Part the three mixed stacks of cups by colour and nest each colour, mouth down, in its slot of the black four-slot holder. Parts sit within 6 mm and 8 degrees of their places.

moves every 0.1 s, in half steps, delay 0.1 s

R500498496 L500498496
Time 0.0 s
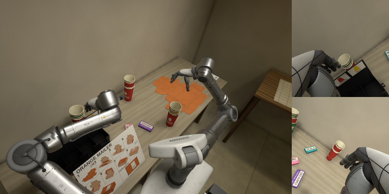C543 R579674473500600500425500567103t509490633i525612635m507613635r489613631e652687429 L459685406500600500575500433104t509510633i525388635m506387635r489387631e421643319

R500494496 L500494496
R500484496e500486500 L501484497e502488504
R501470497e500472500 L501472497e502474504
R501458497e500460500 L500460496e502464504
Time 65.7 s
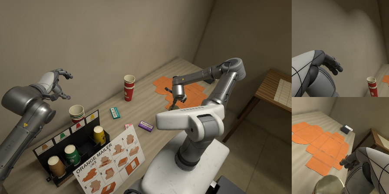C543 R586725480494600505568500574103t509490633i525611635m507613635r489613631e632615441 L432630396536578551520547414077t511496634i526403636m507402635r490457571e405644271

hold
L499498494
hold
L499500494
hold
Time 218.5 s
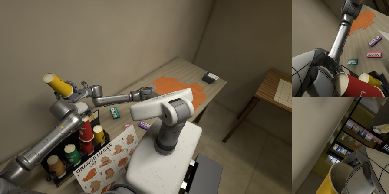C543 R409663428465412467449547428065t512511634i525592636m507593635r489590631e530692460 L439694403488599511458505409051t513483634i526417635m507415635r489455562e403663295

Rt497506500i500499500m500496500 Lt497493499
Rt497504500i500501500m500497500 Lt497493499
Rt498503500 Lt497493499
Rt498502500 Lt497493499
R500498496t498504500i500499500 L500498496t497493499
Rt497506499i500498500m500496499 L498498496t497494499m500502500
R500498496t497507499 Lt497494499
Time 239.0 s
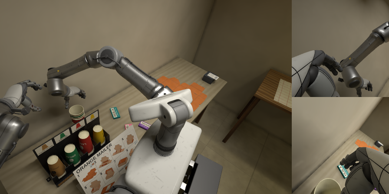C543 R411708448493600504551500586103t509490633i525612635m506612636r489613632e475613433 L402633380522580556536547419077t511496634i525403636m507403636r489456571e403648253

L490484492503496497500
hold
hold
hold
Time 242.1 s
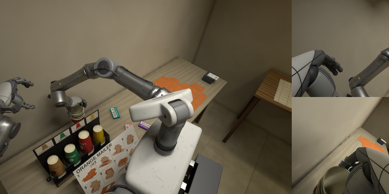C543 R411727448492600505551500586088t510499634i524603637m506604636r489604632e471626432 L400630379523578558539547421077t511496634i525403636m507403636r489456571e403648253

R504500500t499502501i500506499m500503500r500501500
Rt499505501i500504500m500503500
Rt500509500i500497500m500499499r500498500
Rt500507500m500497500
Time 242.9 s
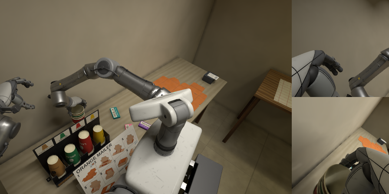C543 R411727448492600505551500586084t511504634i525605636m506603635r489601632e471627432 L400630379523578558539547421077t511496634i525403636m507403636r489456571e403648253

R503496501t500506500i499498500m501496500r500498500
R504486500t499506500i499497500
R504474500t499506500m500496500
R504454500t499506500i500497501m500496500r500498500
R504442498t499506500i500497501m500496500
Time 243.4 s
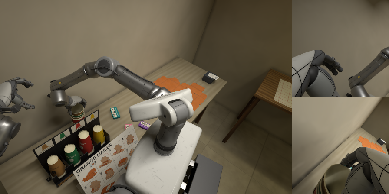C543 R411724448492600505551500586081t511505634i524604636m506602635r489599632e472623433 L400630379523578558539547421077t511496634i525403636m507403636r489456571e403648253

R502444499t499506500m500496500
R503458501t499506500
R503478501t499506500
Rt499506500i500497500m500496500
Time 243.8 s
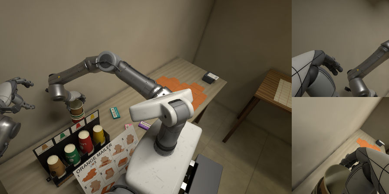C543 R410714447492600505551500586080t511506634i525604636m506602635r489598632e474617433 L400630379523578558539547421077t511496634i525403636m507403636r489456571e403648253

Rt499505500r500499500
R504498500t499506500
R504494500t499506500m500496500r500498500 Lt500503500i500496500m500497500
R504482500t499506500i500498500 L508502503t499507500i500493500m500493500
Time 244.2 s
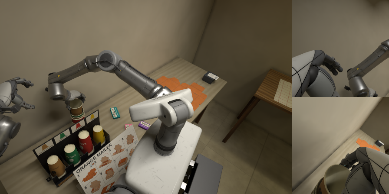C543 R410714447492600505551500586078t511507634i525602636m506601635r489598632e474617433 L400630379523578558539547421077t511496634i525403636m507402636r489456571e403648253

R504466500t498506500i500497500m500496500 L510506508t499509500i500491500m500490500
R503438501t498506500m500496500 L512512512t498510499i500493500m500490500
R503410501498500501500t498506500m500496500 L513512514t499508499i500493499m500492500
R504390500496500502500t498507500m500496500e522440499 L513512514
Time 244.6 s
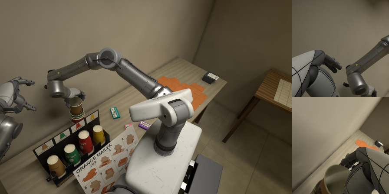C543 R410704448492600505551500586077t511507634i525601636m507600635r489597632e477609434 L401632380523578558539547421100t509508634i526391636m507391636r489456571e403650254

R505384498495500502500t498507500 L512508512i500497499
R509398491484500507500t498507500 L508506507
R511422486472502515500t498506500m500496500
R515452484458504524500t498506500
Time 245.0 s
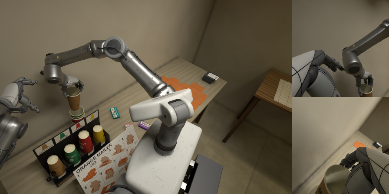C543 R411683446488599497551509585076t512508634i525601636m507600635r489597632e486597438 L402634382523578558539547421104t509510633i526388635m507388636r489456571e403651256

R518476481449502528500t497506499
R519490478442502531500t497506499 L505498502498498501500
R518492472439502535500t497506500i501497500m500495500
R518494472439504535500t497506500i501496500m500494500e581546577
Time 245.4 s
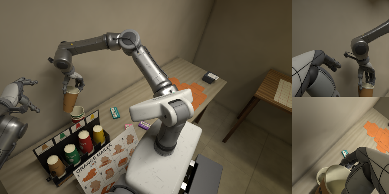C543 R412677441470590468548543576075t512509634i525601636m507599635r489597632e498598450 L402634382523578558540547421104t509510633i526388635m507388636r489456571e403651256

R519494469439504535500t497506500e581556571
R516496467440504536500t497507500i500499500e579570567
R516498467440504538500t497506500e577582562 L502498499
R516500467440502538500t497505500m500496500e572588553
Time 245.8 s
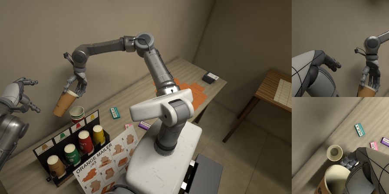C543 R415674432448554434531584544074t512509634i526599635m507598635r489596632e520611468 L403634382522579558540547421104t509510633i526388635m507388636r489456571e402651256

R516500467440502538500t498504500
R515500465440504538500t498504500
R514500463440504538500t498504500
R512502459441504540500t498505500
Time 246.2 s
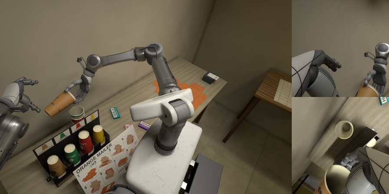C543 R417672424438508422506600505074t512508634i525599635m507598635r489596632e534631476 L403634383522579558540546421104t509510633i526388635m507388636r489456571e402651256

R510502460441504540500t498505500
R510502458441504540500t498505500
R510502458441504540500t498505500
R509502461447504537500t498505500
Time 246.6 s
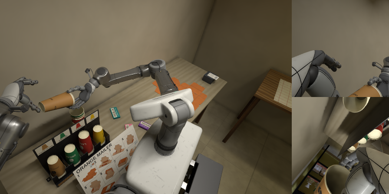C543 R418669416441460430478592467073t512509634i525599635m507598635r489596632e541664474 L403634383522579558540546421104t509510633i526388635m507388636r489456571e402651256

R508500465454504534500t498504500e506658445
R505500473465504525500t498504500e499616450
R504502480476502515500t498504500e496578462
R502502490488502508500t497505499e494544477
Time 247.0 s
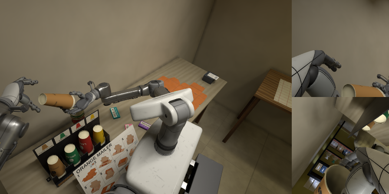C543 R420668411451431446460572444073t512509634i525599635m507598635r489596632e542687466 L403634383522579558540546421104t509510633i526388635m507388636r489456571e402651256

Rt497506499e495518489
Rt497506500
R503500497498500501500t498503500
Rt498502500
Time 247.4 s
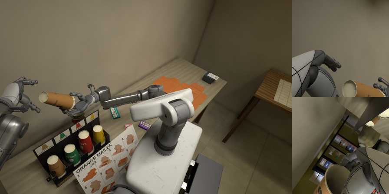C543 R420668411452428449458570442073t512509634i525599635m507598635r489596632e543690464 L403634383522579558540546421104t509510633i526388635m507388636r489456571e402651256

Rt499501500i500501500m500497500
R502498499t499501500
Rt499501500i499500500
Rt499502500 L501498497
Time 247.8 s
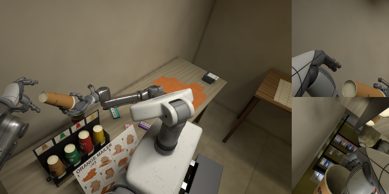C543 R420668410453428449458569441073t512509634i525600635m507597635r489596632e542690464 L403634383522579558540546421104t509510633i526388635m507388636r489456571e402651256

R501500497 L500498496
Ri500499500
hold
hold
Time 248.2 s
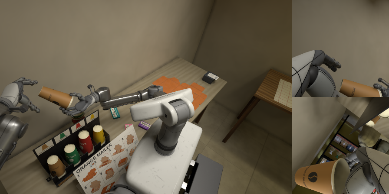C543 R420668410453428449458569441072t512509634i525599635m507595635r489596632e542690464 L402634382522579558540547421104t509510633i526388635m507388636r489456571e403651256

R504496498501498502500
R503496497503496503500
R503496497505492506500
R502496495507488510500
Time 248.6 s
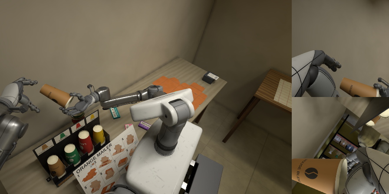C543 R420668410455428447458569441072t512509634i525599635m507595635r489596632e541690464 L402634382522579558540546421104t509510633i526388635m507388636r489456571e403651256

R502494495509484516500
R501494493510482517500
R503494492512480517500
R503494492512480517500
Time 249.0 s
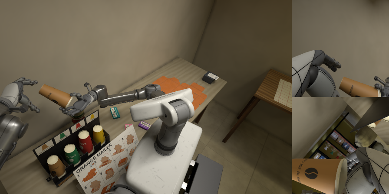C543 R420667409469428438458569441072t512509634i525599635m507595635r489596632e535688464 L402634382522579558540546421104t509510633i526388635m507388636r489456571e403651256

R501492493510480517500
R503492492510482517500
R503492492512482517500e457480498
R503492492512482517500t500501500e454478497
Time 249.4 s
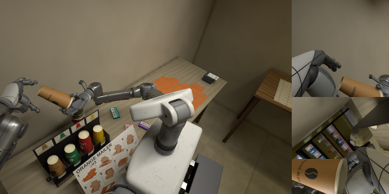C543 R421666407486430430458568441072t512509634i525599635m507595635r489596632e527684464 L402634382522579558540546421104t509510633i526388635m507388636r489456571e403651256

R501492493509482516500e457482493
R501494493508486514500
R502496495506490508500
R503494497504494505500
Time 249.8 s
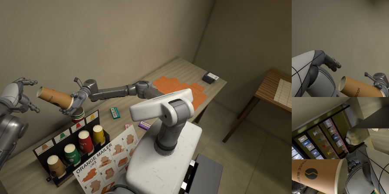C543 R422666406502435424458568440072t512509634i525599635m507595635r489596632e521681463 L402634382522579558540546421104t509510633i526388635m507388636r489456571e403651256

R504496498502496504500
hold
hold
hold
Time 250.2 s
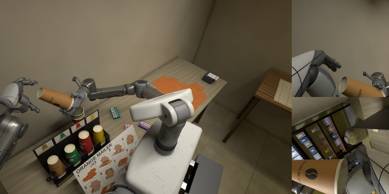C543 R422666406505436424458568440072t512509634i525599635m507595635r489596632e520681463 L402634382522579558540547421104t509510633i526388635m507388636r489456571e403651255

L497500503500508500500
L492502510502516499500
L485504520502524499500
L481508526502530499500
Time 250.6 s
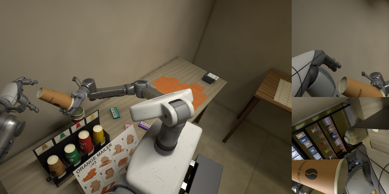C543 R422665405505436424458568440072t512509634i525599635m507595635r489596632e520681463 L401635384527578556534547418104t509510633i526388635m507388636r489456571e402651258

L478508530502532499500
L479506531501534497500
L480506529501534497500
L482506528502534499500
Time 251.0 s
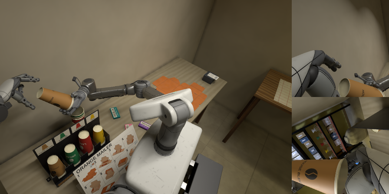C543 R422666406505436424458568440072t512509634i525599635m507595635r489596632e520681463 L397637390541577548514547413104t509510633i526388635m507388636r489456571e400652271

L486506522502526499500
L491502515502518499500
L498500505501510502500
L502498499501504502500
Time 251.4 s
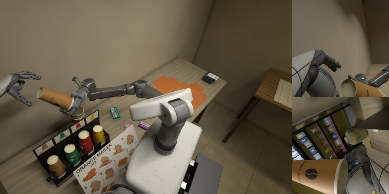C543 R422666406505436424458568440072t512509634i525599635m507595635r489596632e520681463 L394638395550576542499548412104t509510633i526388635m507388636r489456571e400653281

hold
L501498497
L502500499t501496501i500501501m500501500
L510508502500498500500t501492501i500504501m500505500
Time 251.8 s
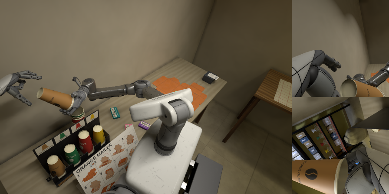C543 R422666406505436424458568440072t512509634i525599635m507595635r489596632e520681463 L394638394550576541498548412104t509510633i526388635m507388636r489456571e400653282

L518518505500496500500t502490500i500508500m500508499
L526526508t502490500i500509500m500510500
L532530512t502490500i500510499m500510500e502514499
L532526512t502490500i500509500m500511500e503514501
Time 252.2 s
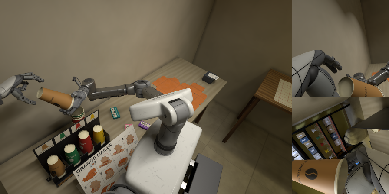C543 R422666406505436424458568440072t512509634i525599635m507595635r489596632e520681463 L398642396549576542500548412083t511498634i525399636m507398635r489456571e400656280

L523520507t502490500i500510500m500511500
L512510503t502490500i500510500m500510500
Lt502490500i500510500m500510500
Lt501492500i500510500
